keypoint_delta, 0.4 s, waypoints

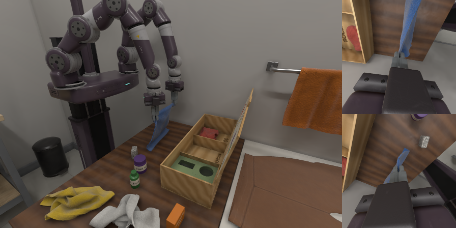R -79 342 725, 0 100 0, -96 0 -27, 5. L 19 323 896, 1 100 0, -87 1 50, 3. Base. Camera 532, 0 41 91, 100 1 0

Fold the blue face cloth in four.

R519521488497500499505500501 L521521488504500498496500502 B500500500
